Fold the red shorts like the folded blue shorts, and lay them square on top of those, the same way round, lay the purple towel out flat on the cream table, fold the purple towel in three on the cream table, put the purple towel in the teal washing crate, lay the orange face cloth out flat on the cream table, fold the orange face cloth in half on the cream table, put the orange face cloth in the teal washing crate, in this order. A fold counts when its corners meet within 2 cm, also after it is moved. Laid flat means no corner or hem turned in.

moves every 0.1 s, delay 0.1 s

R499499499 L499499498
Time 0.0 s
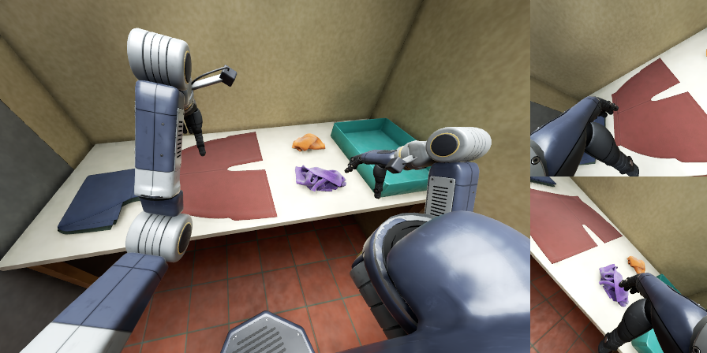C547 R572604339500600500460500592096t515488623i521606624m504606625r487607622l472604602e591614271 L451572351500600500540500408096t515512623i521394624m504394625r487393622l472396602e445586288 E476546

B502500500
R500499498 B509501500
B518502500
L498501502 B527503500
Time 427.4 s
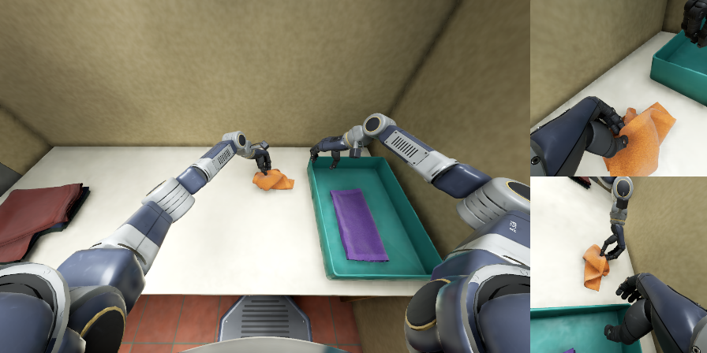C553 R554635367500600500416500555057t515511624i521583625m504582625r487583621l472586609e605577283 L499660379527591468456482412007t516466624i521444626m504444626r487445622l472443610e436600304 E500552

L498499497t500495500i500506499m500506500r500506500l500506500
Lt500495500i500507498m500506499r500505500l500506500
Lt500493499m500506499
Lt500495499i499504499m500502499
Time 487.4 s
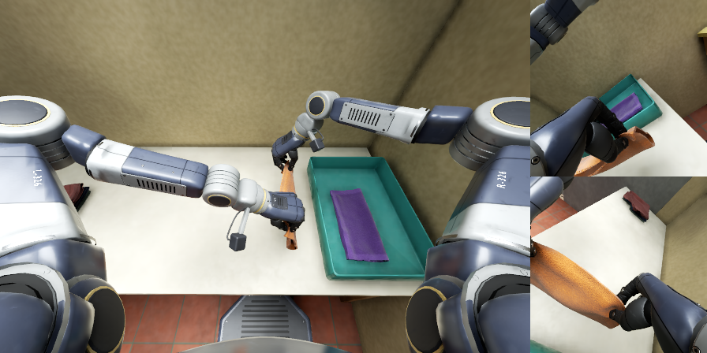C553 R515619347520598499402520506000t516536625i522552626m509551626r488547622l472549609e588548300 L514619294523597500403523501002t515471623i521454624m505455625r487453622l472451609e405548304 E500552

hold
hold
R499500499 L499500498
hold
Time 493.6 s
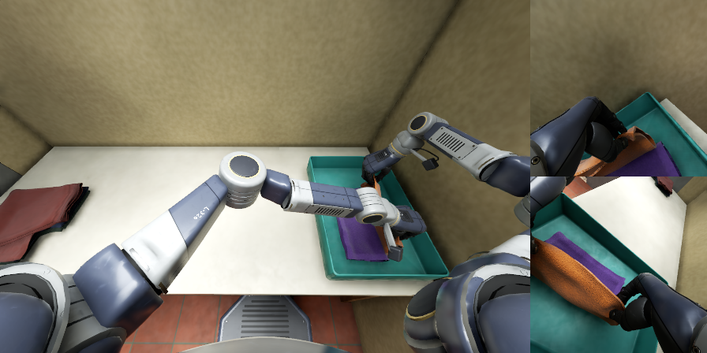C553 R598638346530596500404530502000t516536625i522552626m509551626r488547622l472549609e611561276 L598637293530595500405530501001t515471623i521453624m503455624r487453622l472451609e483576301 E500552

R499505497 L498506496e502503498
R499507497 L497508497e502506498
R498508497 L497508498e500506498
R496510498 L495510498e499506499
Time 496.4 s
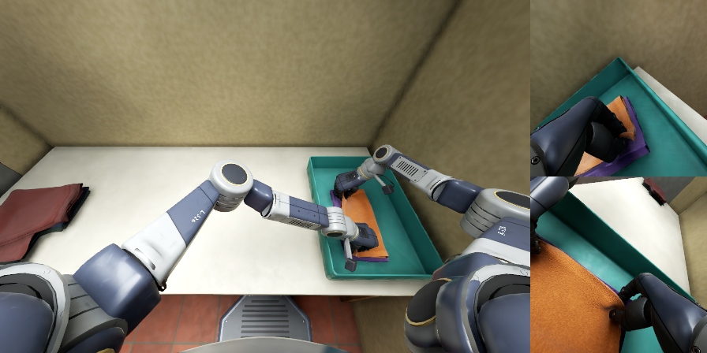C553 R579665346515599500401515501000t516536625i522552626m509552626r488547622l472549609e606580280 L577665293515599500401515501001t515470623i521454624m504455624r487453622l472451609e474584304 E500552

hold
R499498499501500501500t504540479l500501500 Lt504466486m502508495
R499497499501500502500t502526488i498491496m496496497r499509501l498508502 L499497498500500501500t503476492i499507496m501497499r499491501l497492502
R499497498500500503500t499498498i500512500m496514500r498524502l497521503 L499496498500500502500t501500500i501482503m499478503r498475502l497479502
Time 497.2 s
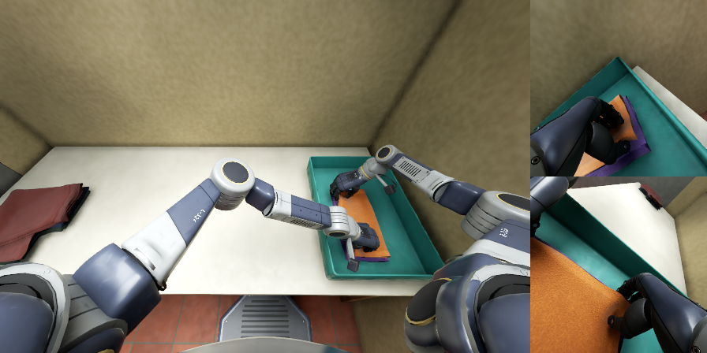C553 R578664346510599500401510501049t515515625i522578626m504579626r487578623l471578611e606581279 L577664293511599500401511502049t515486624i521422626m503423626r486421623l471419610e475582304 E500552

R498499499500500502500t500499500i500503500 L497498499500500502500t500501500l501497499
R497499499500500502500l501504499 L497499498500500502500i500498500
R497499499500500502500 L497499498500500502500t500499500
R497499499500500503500e498500503 L497499499500500502500
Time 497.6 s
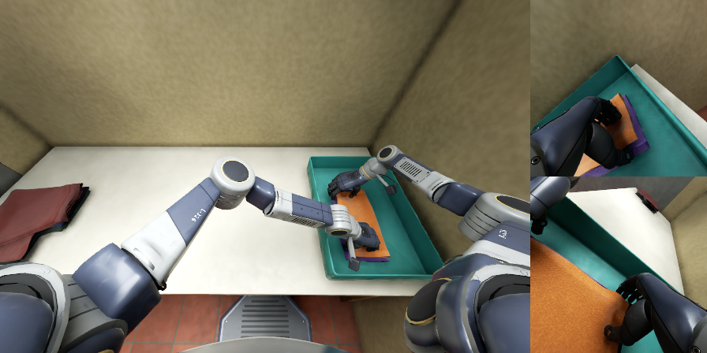C553 R577664346507600500400507501058t515510624i521583625m504583625r487583621l472586609e606582279 L576664293508600500400508501058t515490624i521417625m504417625r487417622l472415609e476581304 E500552

R497499499 L497499499500500502500
R498499499500500502500 L497499499500500502500
R497499499500500502500 L497499499500500502500
R496499499500500502500 L496499499
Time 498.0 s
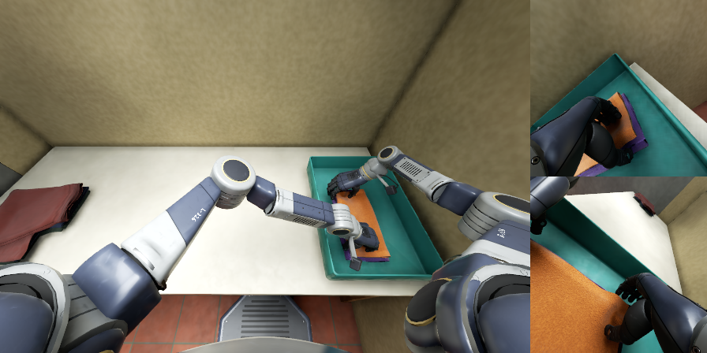C553 R577664346503600500400503501058t515511624i521583625m504583625r487583621l472586609e606582279 L575663293505600500400505502058t515490624i521417625m504417625r487417622l472415609e476581304 E500552

R496498499500500502500 L496499498500500502500
R497498499500500503500 L497499499
R497499499 L497498499500500502500
R497499498500500502500 L497499499500500502500
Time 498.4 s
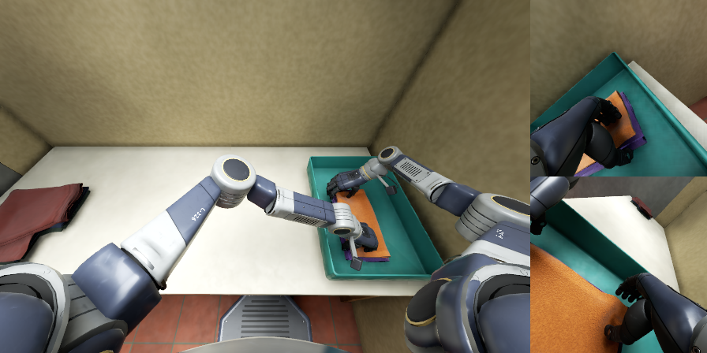C553 R575664346499600500400499501058t515511624i521583625m504583625r487583621l472586609e606584279 L574663293501600500400501501058t515490624i521417625m504417625r487417622l472415609e476580304 E500552

R497498499500500502500 L497499498500500502500
R498498499500500502500 L497499498500500502500
R498498499501500502500 L498498499500500502500
hold
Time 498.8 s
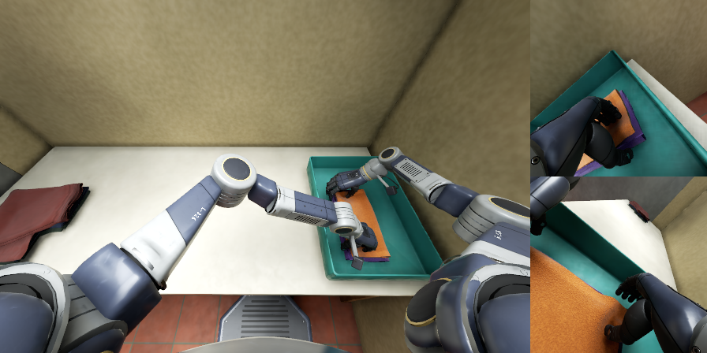C553 R574663346496600500400496501058t515511624i521583625m504583625r487583621l472586609e605585279 L573663293499600500400499502058t515490624i521417625m504417625r487417622l472415609e477579304 E500552

R499499499500500501500
hold
hold
hold
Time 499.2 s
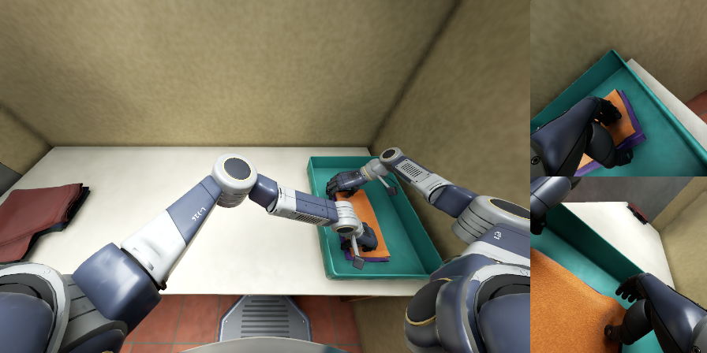C553 R574663346495600500400495501058t515511624i521583625m504583625r487583621l472586609e605585279 L573663293498600500400498501058t515490624i521417625m504417625r487417622l472415609e477579304 E500552

hold
R499496498500500499500 L498497498501500499500
R499493498500500498500 L498493498501500498500
R498489499500500497500 L498489499500500497500
R497486499500500496500 L497487500500500496500e493492505
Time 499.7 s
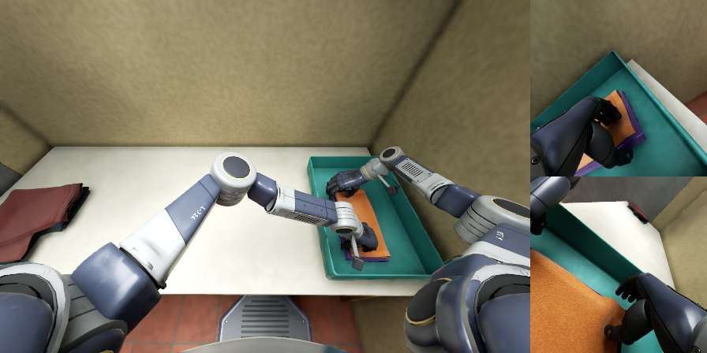C553 R574661346496600500400496501058t515511624i521583625m504583625r487583621l472586609e606583278 L573661293500600501400500502058t515490624i521417625m504417625r487417622l472415609e475578305 E500552

R495483499500500495500 L495484499500500494500
R494481499500500494500 L493481498500500493500
R492478499500500493500 L491478499500499493500
R490475500500500492500e502476506 L489476499500500492500
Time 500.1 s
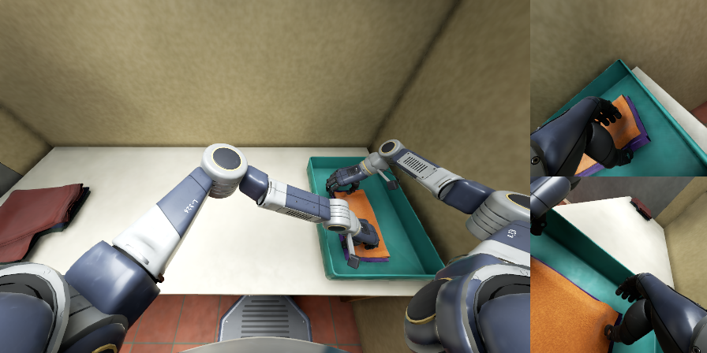C553 R573654346505600500400505501058t515511624i521583625m504583625r487583621l472586609e608576278 L571654293509600500400509501058t515490624i521417625m504417625r487417622l472415609e469574309 E500552

R489477500500500492500e500476508 L488477498500500492500
R488480501501500494500e499481506 L488481498500500493500
R490484500501500495500 L489485498500500495500
R491487500500500496500 L490488498500500496500
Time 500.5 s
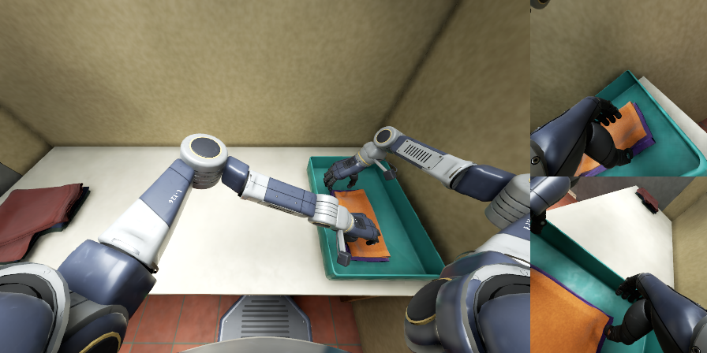C553 R569645347516599500401516501058t515511624i521583625m504583625r487583621l472586609e609567280 L567644293520598501402520501058t515490624i521417625m504417625r487417622l472415609e459573312 E500552

R493490500500500497500 L492491498500500497500
R494492500500500498500 L494493499499500497500
hold
L498499499500500500500
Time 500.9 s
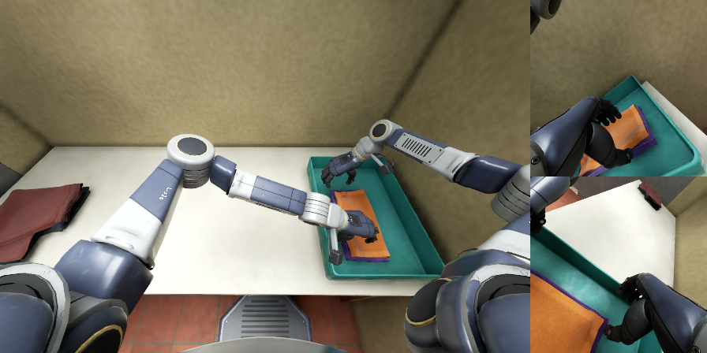C553 R566641347520598500402520501058t515511624i521583625m504583625r487583621l472586609e608564281 L564641293525597500403525501058t515490624i521417625m504417625r487417622l472415609e454574313 E500552

L499500498
hold
hold
hold
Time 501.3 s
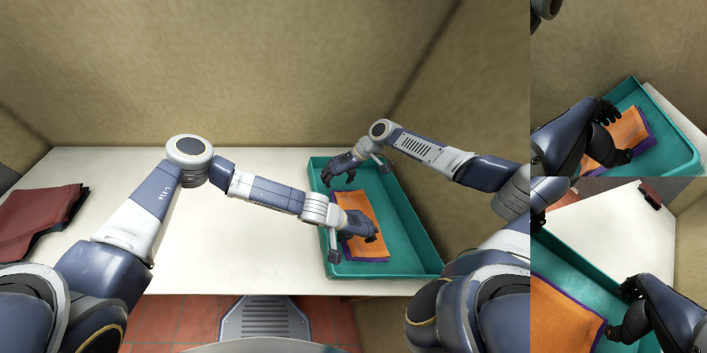C553 R566641347520598500402520501058t515511624i521583625m504583625r487583621l472586609e608564281 L564641293525597500403525501058t515490624i521417625m504417625r487417622l472415609e455574313 E500552

L499500499
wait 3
L496498499500500499500
L493496500500499498500
L490493500501498497500
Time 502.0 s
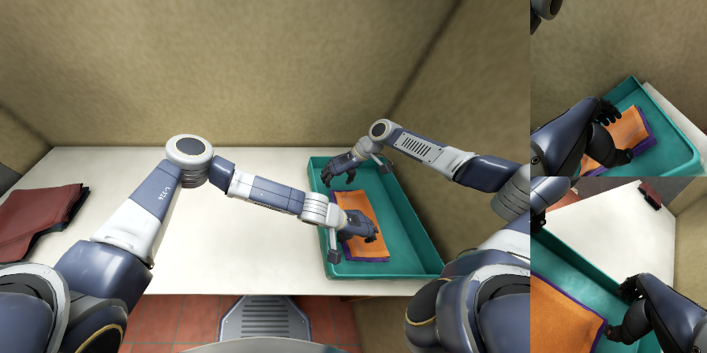C553 R566641347520598500402520501058t515511624i521583625m504583625r487583621l472586609e608564281 L563641293526597500403526501058t515490624i521417625m504417625r487417622l472415609e452575313 E500552

L487492501501498496500
L484491501500497495500
L481492502500496494500e471515497
L477494504501496493500e466520493
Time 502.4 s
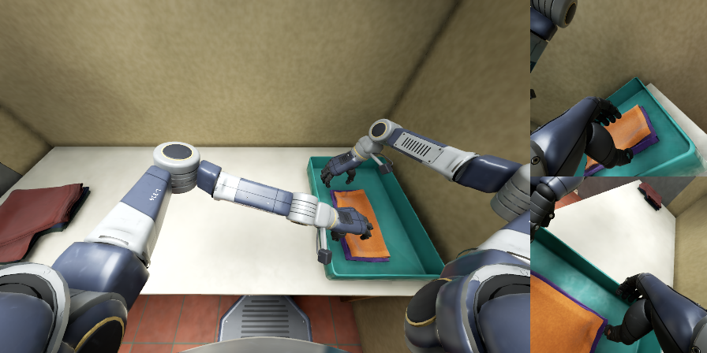C553 R566641347520598500402520501058t515511624i521583625m504583625r487583621l472586609e608564281 L558637294532595502405532497058t515490624i521417625m504417625r487416622l472415609e441581313 E500552

L474497504501496493500
L475498504501496493500
L478499504500496494500
L482499503500497495500
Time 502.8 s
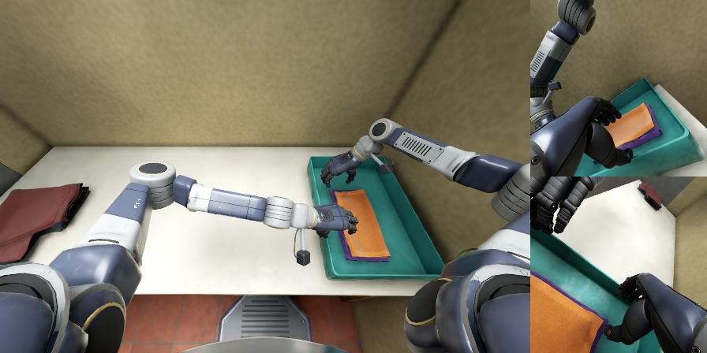C553 R566641347520598500402520501058t515511624i521583625m504583625r487583621l472586609e608564281 L548635297542591505410542491058t515490624i521417625m504417625r487416622l472415609e425592306 E500552

L485500502501498496500
L489500501500498497500
L492500501500499498500
L495500500
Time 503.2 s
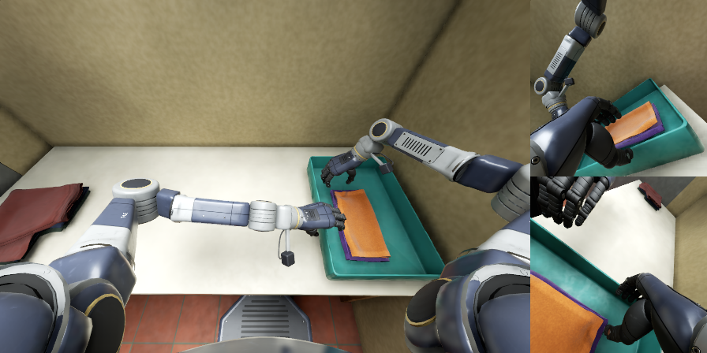C553 R567641347520598500402520501058t515511624i521583625m504583625r487583621l472586609e608564281 L542635299547588507413548488058t515490624i521417625m504417625r487416622l472415609e418596302 E500552

hold
hold
hold
Re499506501
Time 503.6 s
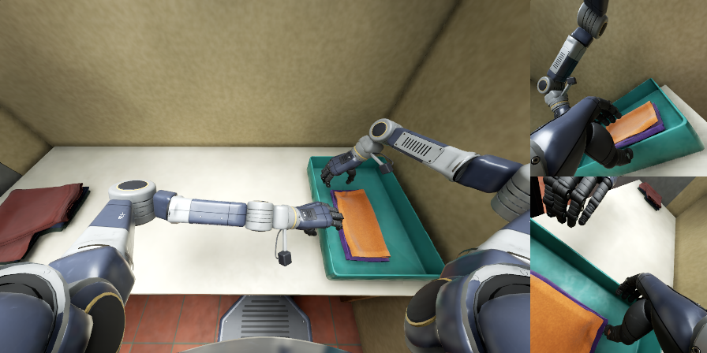C553 R567641347520598500402520501058t515511624i521583625m504583625r487583621l472586609e608564281 L542635299547588507413548488058t515490624i521417625m504417625r487416622l472415609e417596302 E500552

Re500517498
Re500528495
Re498533494
Re495532496
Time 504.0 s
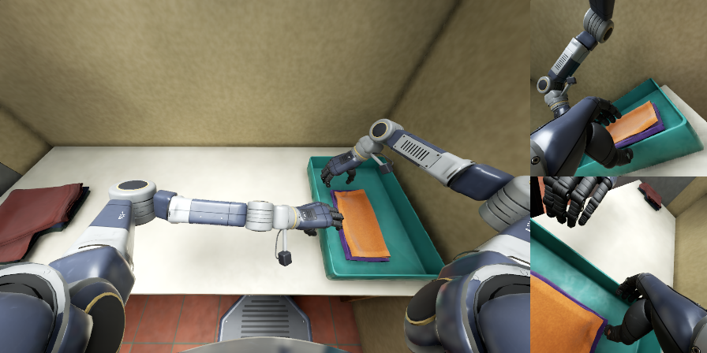C553 R566641347519598500402519501058t515511624i521583625m504583625r487583621l472586609e608575279 L542635299547588507413548488058t515490624i521417625m504417625r487416622l472415609e417596302 E500552

Re492532498
Re490531498
Re488529499
Re486528500
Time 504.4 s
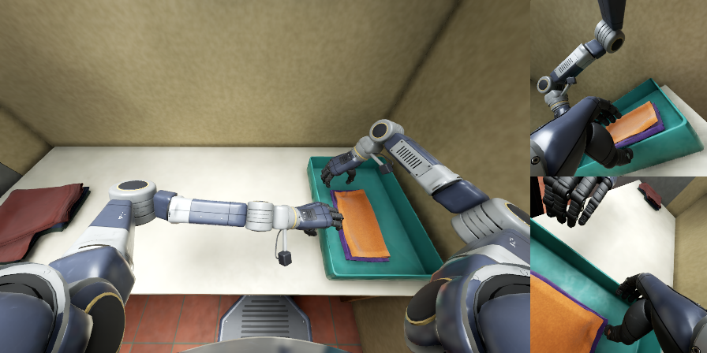C553 R567641347519598500402519501058t515511624i521583625m504583625r487583621l472586609e605589277 L542636299547588507413548488058t515490624i521417625m504417625r487416622l472415609e418596302 E500552

R498499499e484527501
Re483526502 L499499499
Re481524502
Re480522503
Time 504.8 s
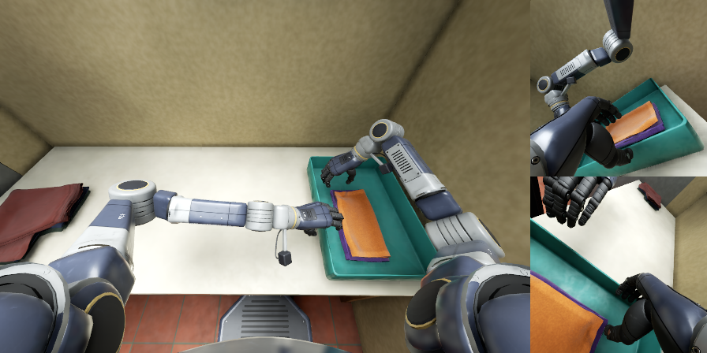C553 R566641347519598500402519502058t515511624i521583625m504583625r487583621l472586609e597601277 L542635299547588507413548488058t515490624i521417625m504417625r487416622l472415609e418596302 E500552

Re479520504
Re478518504
Rt500501500i500499500r500499500l500499500e477516505
R499499499500501499500t500506500i500495500m500495500r500495500l500495500e483511504
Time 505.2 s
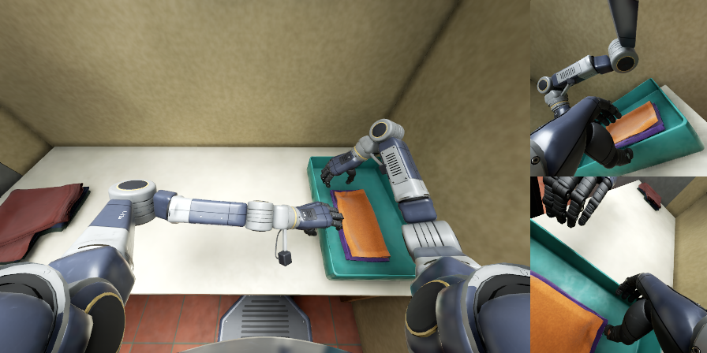C553 R567641347519598500402519501057t515511624i521583625m504583625r487583621l472585609e588609279 L542635299547588507413548488058t515490624i521417625m504417625r487416622l472415609e418596302 E500552

R500498499500503500500l500495500
R501497499500505500500i500495500m500495500r500495500l500495500
R501497499501508500500t500504500i500496500m500495500r500496500l500496500
R501497499501510501500t501509499i500495499m500498500
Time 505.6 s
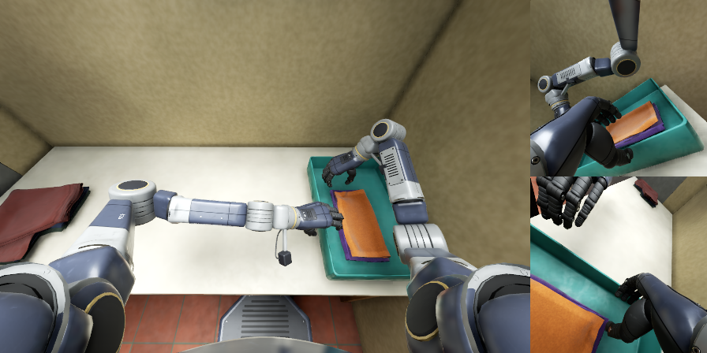C553 R567640347519598499402519511044t515517624i521576625m504576625r487577621l472578609e586611278 L542635299547588507413548488058t515490624i521417625m504417625r487416622l472415609e418596302 E500552

R502496499501512501500t500502500i500498500m500498500
R503495500501515501500t501509499i500494500m500497500
R503494500500517502500t500497500i500501500m500499500
R503495499500518502500
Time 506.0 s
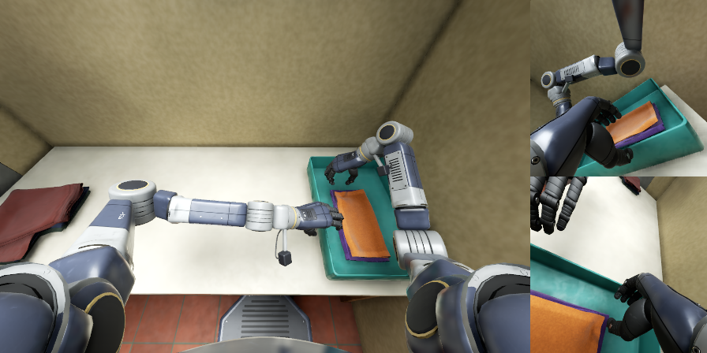C553 R569638347515599495408516534036t516522624i521573625m504574625r487576621l472578609e586614275 L542635299547588507413548488058t515490624i521417625m504417625r487416622l472415609e418596302 E500552

R503495499501518501500
R503495499501518501500
R504496499501518501500
R504496499501518501500
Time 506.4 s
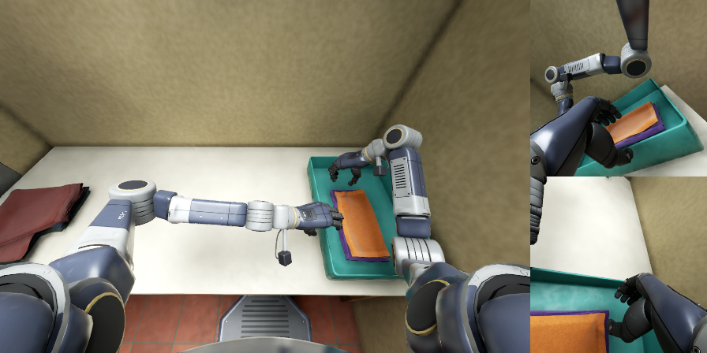C553 R570637347512599492421514559041t515519624i521575625m504575625r487576621l472578609e584617271 L542635299547588507413548488058t515490624i521417625m504417625r487416622l472415609e418596302 E500552

R503497499501518502500
R504497499501518502500
R504498499501518501500
R503498499501518500500
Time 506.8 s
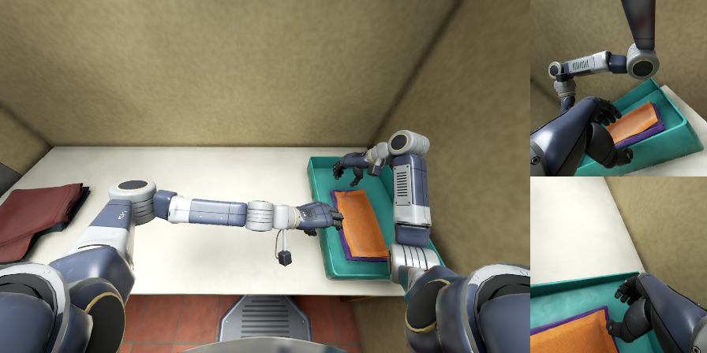C553 R572636347507599491440511579041t515519624i521575625m504575625r487576621l472578609e582620268 L542635299547588507413548488058t515490624i521417625m504417625r487416622l472415609e418596302 E500552

R503498499501518500500
R504498498501518500500
R504498497501518500500
R503498497502518500500
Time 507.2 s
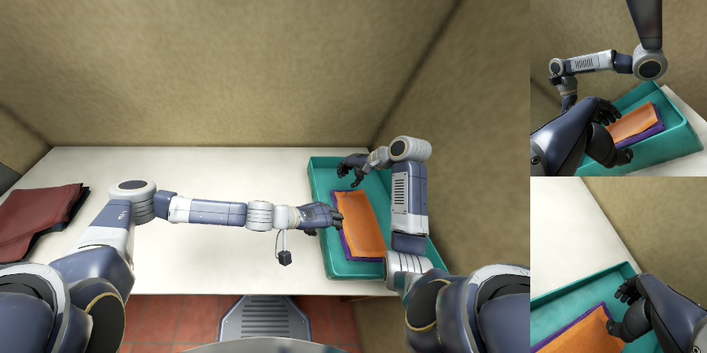C553 R574635346504599491462510592041t515519624i521575625m504575625r487576621l472578609e579624264 L542635299547588507413548488058t515490624i521417625m504417625r487416622l472415609e418596302 E500552

R503498497502518500500
R503499496501518500500
R504499496501518500500
R504498497501518499500
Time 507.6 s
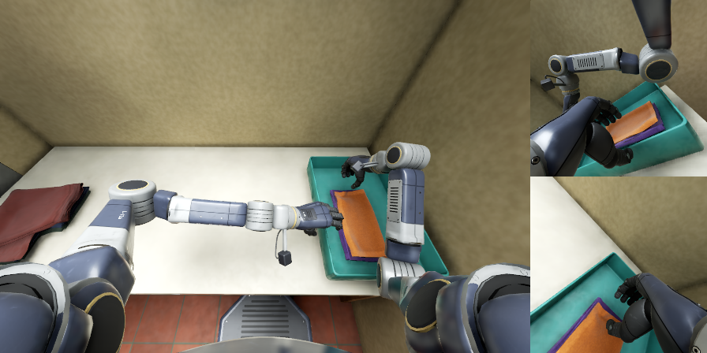C553 R576635345502600492489508599041t515519624i521575625m504575625r487576621l472578609e575626261 L542635299547588507413548488058t515490624i521417625m504417625r487416622l472415609e418596302 E500552

R504498496501517500500
R504499496501517500500
R504499496501518500500
R504499495501518500500
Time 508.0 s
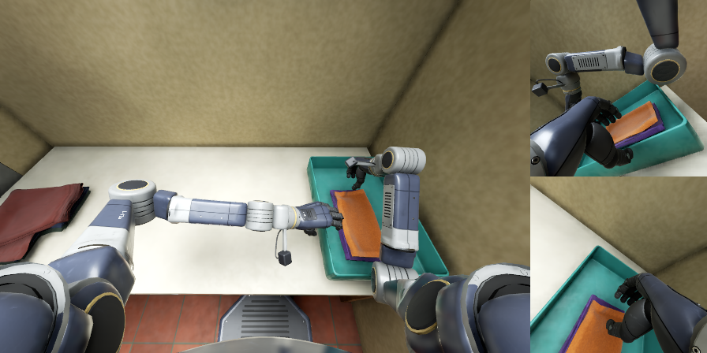C553 R578635344499600494516506598041t515519624i521575625m504575625r487576621l472578609e572628260 L542635299547588507413548488058t515490624i521417625m504417625r487416622l472415609e418596302 E500552

R505499495501518500500
R505500495501518500500
R506500495500518499500
R507501494500518499500
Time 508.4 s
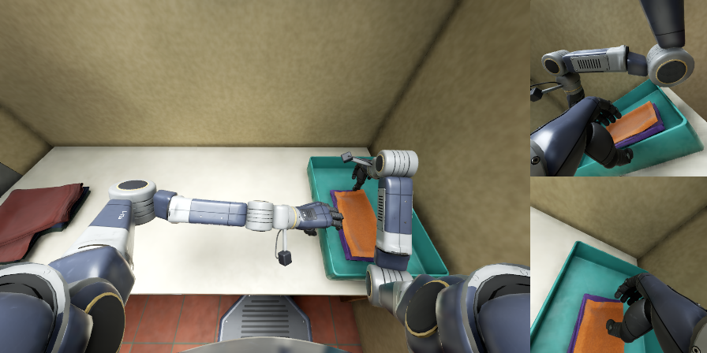C553 R581635342498600495544505590041t515519624i521575625m504575625r487576621l472578609e570629259 L542635299547588507413548488058t515490624i521417625m504417625r487416622l472415609e418596302 E500552

R506502493500518500500
R507503492500518500500
R508504492500518500500
R508505492500518500500
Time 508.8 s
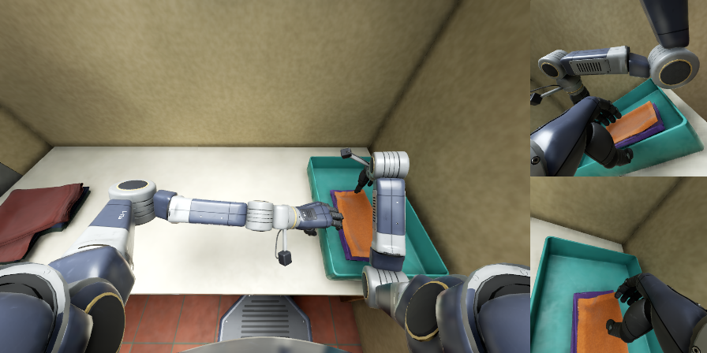C553 R584636339496600497567505574041t515519624i521575625m504575625r487576621l472578609e567630258 L542635299547588507413548488058t515490624i521417625m504417625r487416622l472415609e418596302 E500552

R508505491499518500500
R508505491499517500500
R508506490500517499500
R509507490500518499500
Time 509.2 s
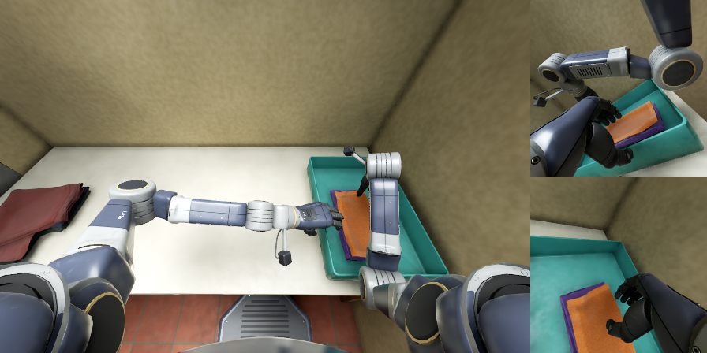C553 R588639336496600497585505553041t515519624i521575625m504575625r487576621l472578609e566631258 L542635299547588507413548488058t515490624i521417625m504417625r487416622l472415609e418596302 E500552

R509507489500518500500
R509507489500517500500
R509507489500515500500
R509509489500513500500
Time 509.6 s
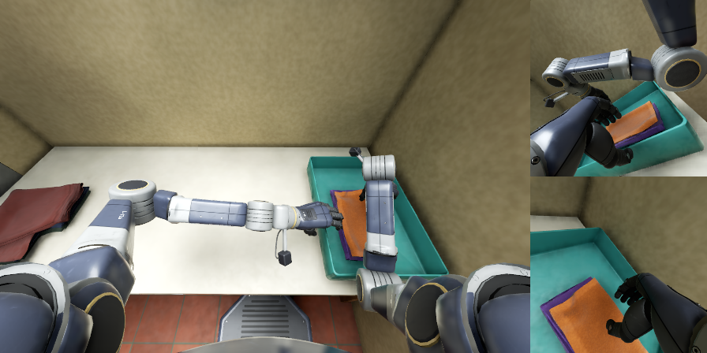C553 R592643331495600499595505529041t515519624i521575625m504575625r487576621l472578609e564631257 L542635299547588507413548488058t515490624i521417625m504417625r487416622l472415609e418596302 E500552

R509511488499511500500
R510513487500510500500
R511515486500510500500
R510515486500509500500
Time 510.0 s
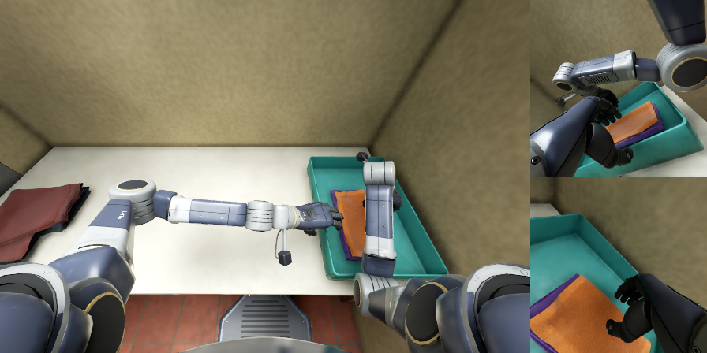C553 R597649326494600499599506513041t515519624i521575625m504575625r487576621l472578609e562633254 L542635299547588507413548488058t515490624i521417625m504417625r487416622l472415609e418596302 E500552

R509514487500508500500
R508512489500507500500
R506510491500506500500
R504508493500504500500
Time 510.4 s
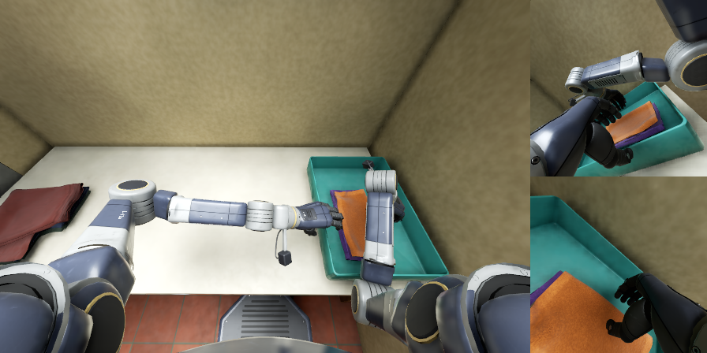C553 R600655321494600500600506502041t515519624i521575625m504575625r487576621l472578609e560634251 L542635299547588507413548488058t515490624i521417625m504417625r487416622l472415609e418596302 E500552

R503506494500503500500
R502503496500502500500
R500501498
hold
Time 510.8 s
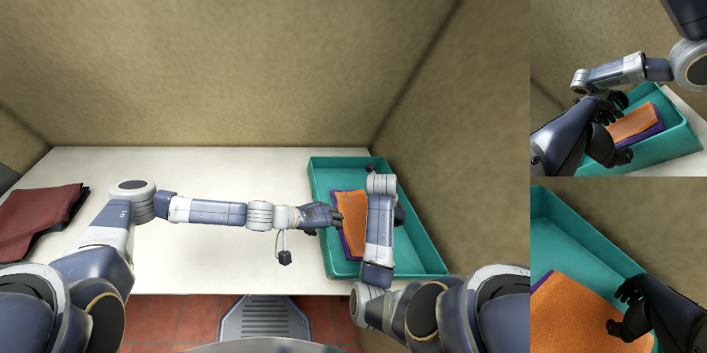C553 R601657320494600500600506499041t515519624i521575625m504575625r487576621l472578609e559634250 L542635299547588507413548488058t515490624i521417625m504417625r487416622l472415609e418596302 E500552

R499499499
hold
R500500499
R500501499
R499503499
R499505499
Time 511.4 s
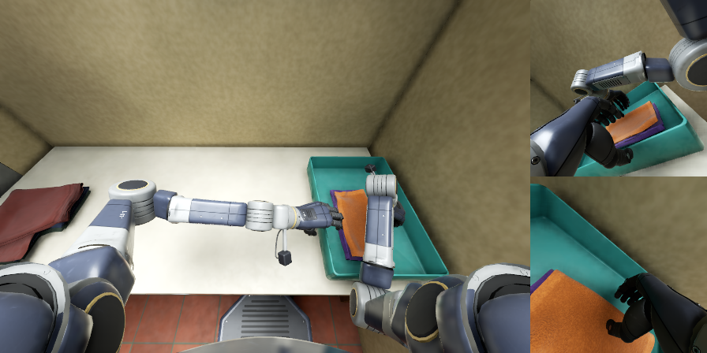C553 R601658320494600500600506499041t515519624i521575625m504575625r487576621l472578609e559634249 L542635299547588507413548488058t515490624i521417625m504417625r487416622l472415609e418596302 E500552

R499507499
R500508499
R500509499500500499500
R500510499
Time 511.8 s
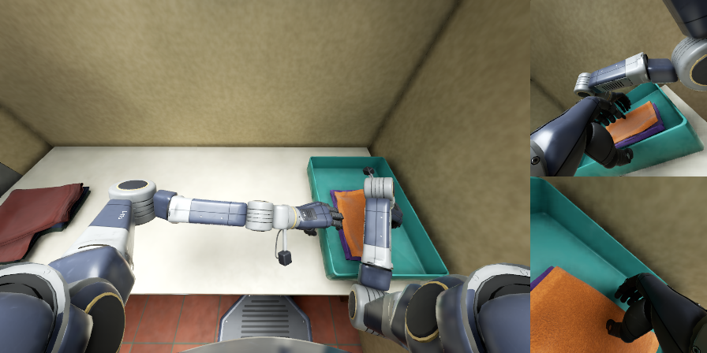C553 R602662320494600500600506499041t515519624i521575625m504575625r487576621l472578609e558635248 L542635299547588507413548488058t515490624i521417625m504417625r487416622l472415609e418596302 E500552

R499509499
R499507499
R499505499
R500503500
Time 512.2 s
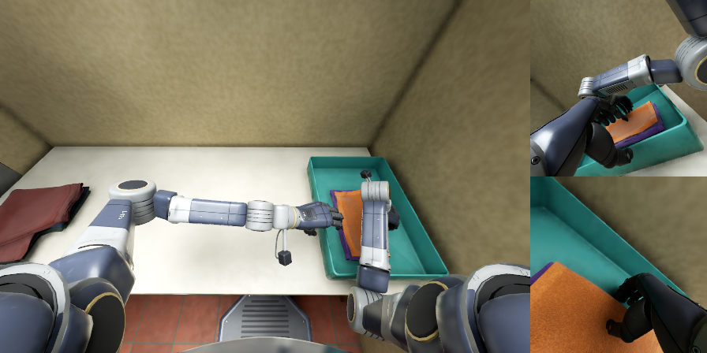C553 R601665320495600499600505499041t515519624i521575625m504575625r487576621l472578609e557635247 L542635299547588507413548488058t515490624i521417625m504417625r487416622l472415609e418596302 E500552

R500502499
R499500499
hold
hold
Rt500499501
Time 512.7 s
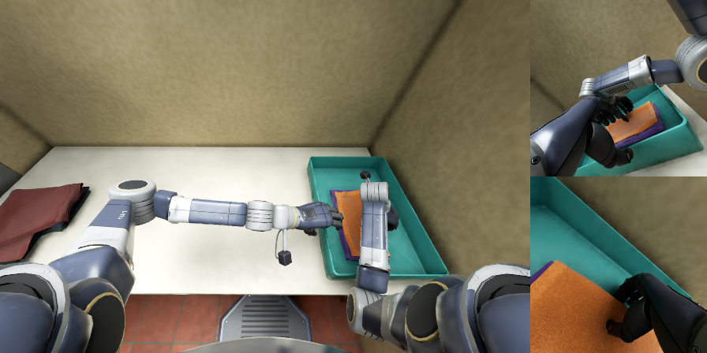C553 R601666320495600500600505499042t515518625i521575625m504575625r487576621l472578609e557635247 L542635299547588507413548488058t515490624i521417625m504417625r487416622l472415609e418596302 E500552

hold
Rt499499501
R500500499
hold
R500500499
hold
hold
hold
Rt500500499
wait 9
Rt500501500
hold
Rt500501500
Rt500501501
hold
hold
hold
hold
